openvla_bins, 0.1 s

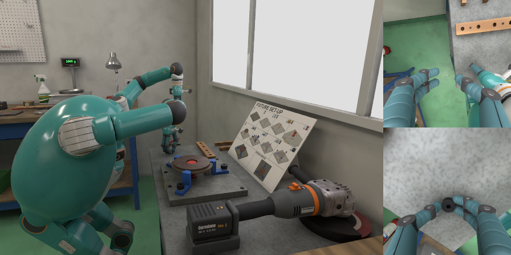R -107 118 1249, 3 97 25, -53 23 -81, 21, tips 0 -18 146, 12 19 147, -12 20 146. L -76 -86 1339, 1 97 26, 6 26 -96, 29, tips 0 23 145, 12 -23 147, -12 -22 146. Base. Camera 455, -1 -97 -26

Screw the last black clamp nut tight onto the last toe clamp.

128 128 128 128 128 128 19 128 135 125 128 122 126 128 122 127 128 128 128 128 128 128 59 128 128 128 128 128 128 128 128 128 128 128 128
